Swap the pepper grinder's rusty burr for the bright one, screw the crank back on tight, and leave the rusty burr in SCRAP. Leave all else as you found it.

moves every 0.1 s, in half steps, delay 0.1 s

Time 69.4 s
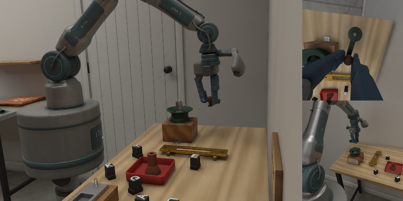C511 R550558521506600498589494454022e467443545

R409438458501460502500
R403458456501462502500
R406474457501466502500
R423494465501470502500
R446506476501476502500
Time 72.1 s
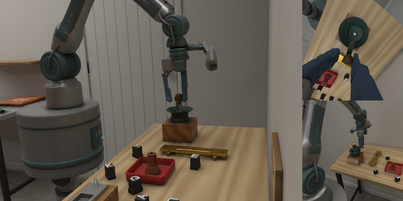C511 R524555508505600500599495491045e450433541

hold
hold
R488496497
R472494486499500503500
R449490488500500504500
R429488503500500504500
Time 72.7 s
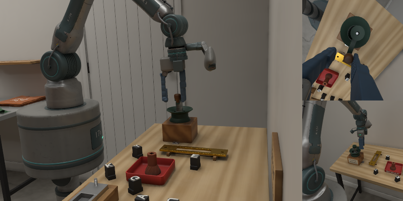C511 R521554507505600500599495491045e449432541

R420490540500500504500
R422492581501500506500
R451496610
R490498614
R541498611
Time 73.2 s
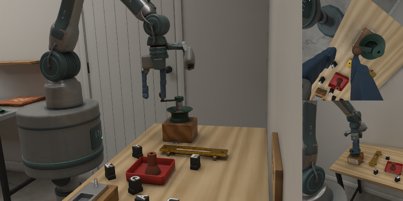C511 R505553519501600500600499491045e437426548

R585498607
R612498584
R618500543
R607498485
R587498426
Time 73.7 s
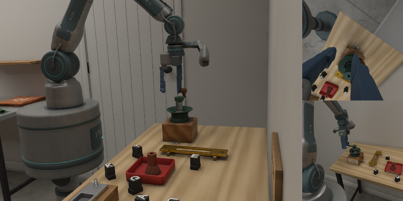C511 R528553542499600499600501491045e454432554

R551498389
R509498382
R459498389
R415498393
R389498418
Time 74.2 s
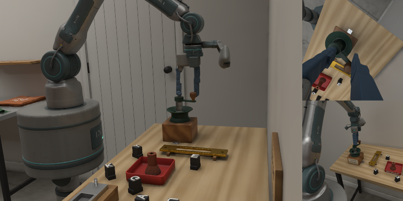C511 R534553518500600501600500491045e457436544

R380496457
R391498516
R408498574
R444498610
R487498618
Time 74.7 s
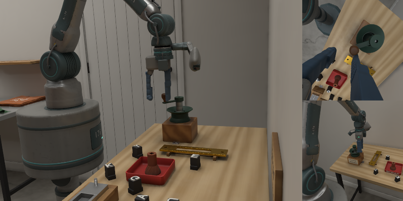C511 R505553516501600500600499491045e438426548

R537498611
R581500606
R609498587
R617498551
R609498493
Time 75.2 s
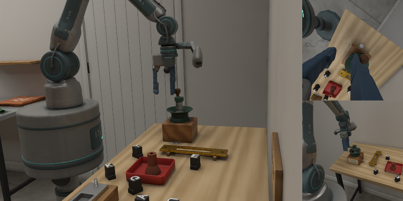C511 R518553540500600499600500491045e445428555

R590498431
R556498394
R514498384
R465498388
R419498392
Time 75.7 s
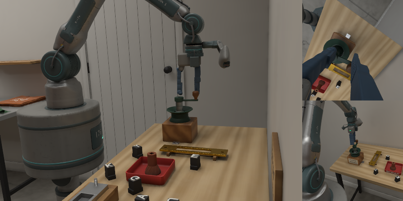C511 R537554524500600501600500491045e459437547

R390496416
R379496451
R388498509
R406500569
R441498608
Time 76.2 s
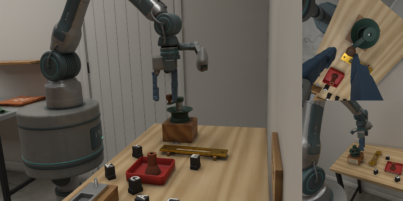C511 R512554507501600501600499491045e444430542

R481498618
R528498612
R575500609501498502500
R607498588
R619498556
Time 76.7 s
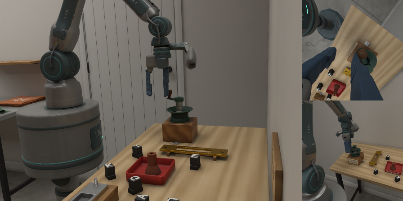C511 R511554535501600499600499491045e441426554

R610498501
R593498439
R559498397
R519498382
R471498386
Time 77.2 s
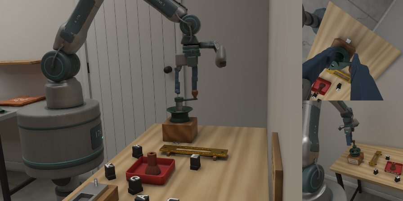C511 R537554528499600500600501492045e459437547

R425498391
R394496414
R380496447
R386498501
R403498563
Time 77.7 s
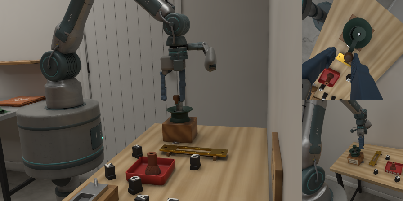C511 R515554506501600501600499492045e445430542

R437498605
R474498619
R522500613
R571500609
R604498589
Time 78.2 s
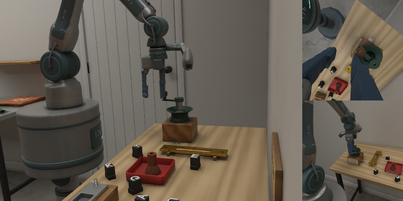C511 R506554529501600499600499492045e438425552

R620498562
R612498509
R596498446
R564498399
R526498381
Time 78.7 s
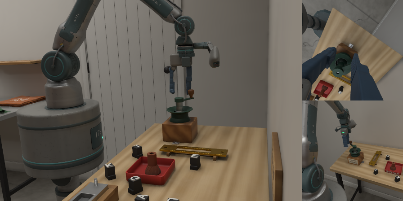C511 R535554535499600500600501492045e459436550

R482498392
R446498414
R435496439
R444496457
R464498472
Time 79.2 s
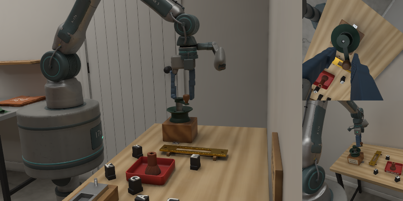C511 R527554512501600501600499492045e453435542

R480500485
R490498493
hold
hold
hold
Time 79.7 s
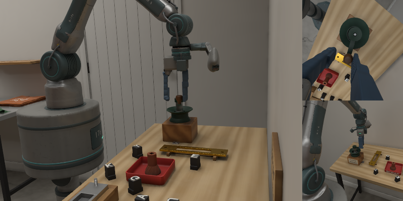C511 R524554508500600500600500492045e452434541

R495496502500506500500
R490496502500514500500
R486494504500520500500
R486494502500522500500
R486496502500524500500
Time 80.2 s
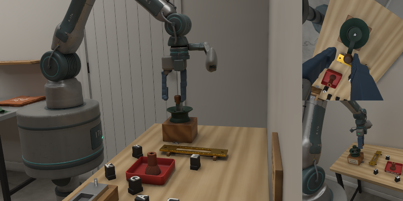C511 R522554508500600500598500482045e451433541

R486498502500522500500
R485498505498522501500
R483498506498522501500
R483498506500522500500
R481498506501522502500
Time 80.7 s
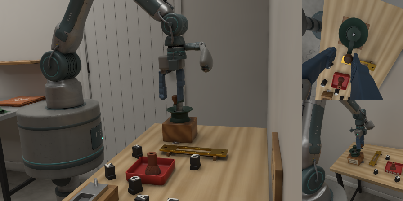C511 R520554508501600499593499462045e449432542

R479498507501522502500
R477498508501522502500
R477498508501522502500
R478498510501522502500
R476498511502520504500
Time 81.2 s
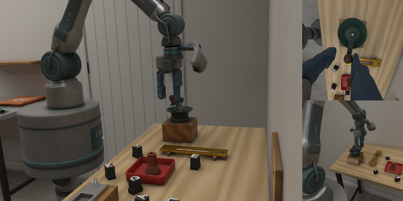C511 R517554509502600499583498444045e447431542

R475498513502520504500
R475498513500522504500
R497496503500498500500
R498498501501492502500
R500498500
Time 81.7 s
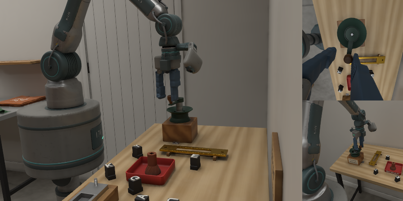C511 R516554509503600499578498437045e445430543

hold
hold
hold
R502494499501502502500
R505488498501502502525
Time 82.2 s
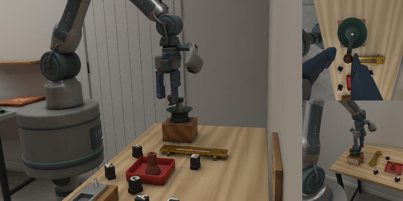C511 R516554509501600500577499436045e447431542

R507472497
R504452498
R494428501
R483416506
R468418512
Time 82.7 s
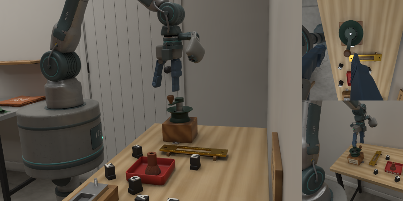C511 R516540509501600500577500436070e441428545

R456432515
R458456514
R472476510
R485490507
R495496502
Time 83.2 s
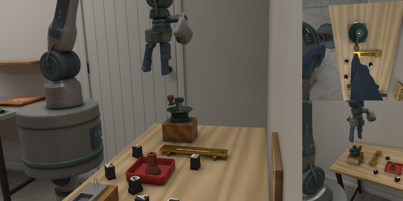C511 R508530511501600500577499436070e431423549

hold
hold
hold
hold
hold
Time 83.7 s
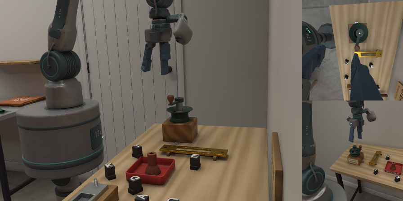C511 R508530511500600500577500436070e431423549

hold
hold
hold
hold
hold
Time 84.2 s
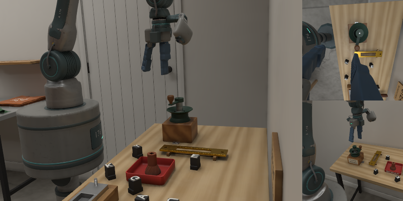C511 R508530511500600500577500436070e431423549

done
